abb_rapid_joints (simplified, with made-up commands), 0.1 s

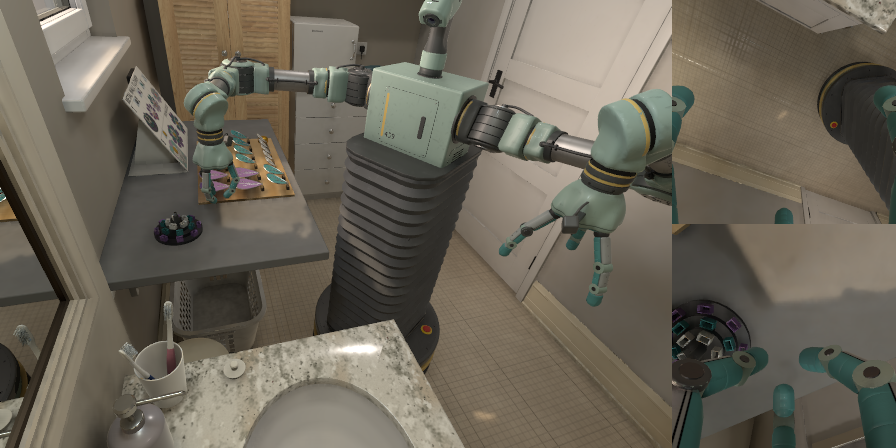R joints 93 45 -91 90 -124 110 99, 540 -275 130, 0 0 -100, 0 100 0, 29, tips 0 -23 147, 19 11 147, -19 11 147. L joints 115 79 -88 104 -140 150 -100, 373 478 275, 0 0 -100, 40 -91 0, 142, tips 0 82 147, 71 -41 147, -71 -41 147. Torso joints 348. Base. Camera 985 470 645, -65 -50 -58, -65 75 9
T_ROB_R: MoveAbsJ [92.6,44.8,-91.2,90.0,-123.7,110.3,99.5], v10, fine, tool0;
T_ROB_R: g_MoveTo 28.7;
T_ROB_R: Set_thumb [0.0,-22.8,146.7];
T_ROB_R: Set_index [19.2,11.2,146.7];
T_ROB_R: Set_middle [-19.2,10.9,147.0];
T_ROB_L: MoveAbsJ [114.8,78.6,-88.3,104.0,-140.5,150.4,-100.4], v10, fine, tool0;
T_ROB_L: g_MoveTo 142.1;
T_ROB_L: Set_thumb [0.0,82.0,146.6];
T_ROB_L: Set_index [71.1,-41.1,146.5];
T_ROB_L: Set_middle [-71.1,-41.0,146.5];
Set_torso [347.9];
Set_base [0.0,0.0,0.0];

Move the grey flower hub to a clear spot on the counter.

T_ROB_R: MoveAbsJ [93.7,41.9,-93.6,71.7,-122.1,109.1,84.6], v800, fine, tool0;
T_ROB_R: g_MoveTo 31.5;
T_ROB_R: Set_thumb [0.0,-24.0,146.8];
T_ROB_R: Set_index [20.4,12.0,146.7];
T_ROB_R: Set_middle [-20.8,11.6,147.0];
Set_base [0.1,-0.1,0.0];
